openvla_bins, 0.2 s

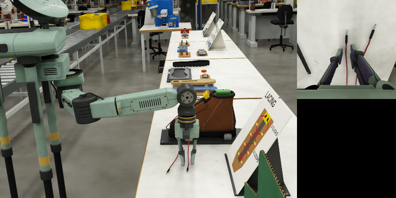R 144 220 1384, 5 95 29, -99 1 15, 22. Base. Camera 647, -5 -96 -29

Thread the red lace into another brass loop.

129 134 126 128 132 129 34 128 128 128
